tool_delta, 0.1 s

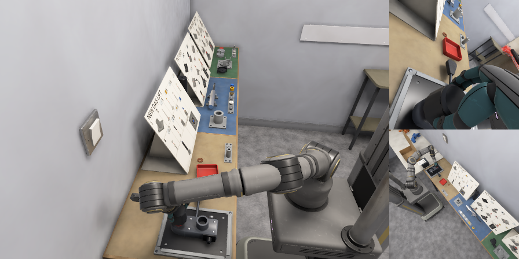R -44 710 517, 1 100 1, 56 -1 83, 47, tips 12 7 105, 21 66 105, 6 67 105. Base. Camera 807, 1 61 80, 100 -1 0

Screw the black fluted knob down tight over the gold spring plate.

R500501500499499504486t502522497i499490498m499489498 B500500500
